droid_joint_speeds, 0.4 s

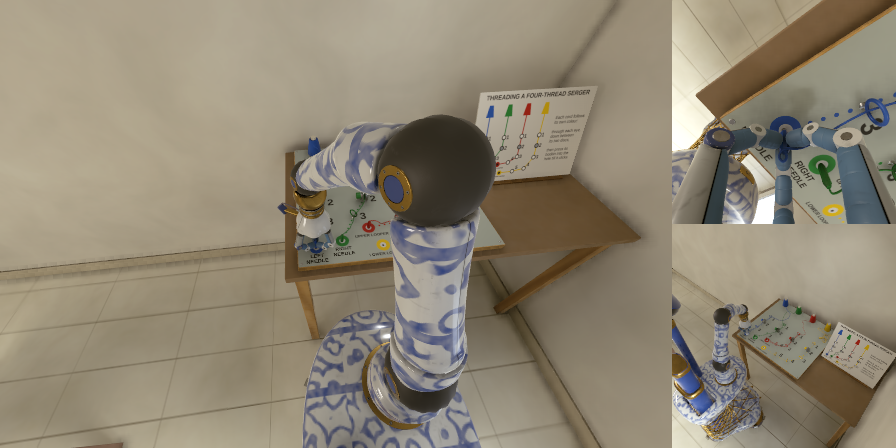R joints -14 15 11 118 -4 47 88, 410 156 799, 0 0 -100, 49 -87 0, 5, tips 0 -10 132, 10 5 133, -9 5 133. Torso joints 367. Base. Head -6 51. Camera 15 142 1385, 62 -7 -78, -11 -99 0

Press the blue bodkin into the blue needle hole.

[0.00, 0.04, -0.01, 0.03, -0.01, -0.06, 0.00, 1.00, 0.000, 0.000, 0.000, 0.000, 0.000, 0.000, 0.000, 0.000, 0.000, 0.000, 0.000, 0.000, 0.000, 0.00, 0.00]
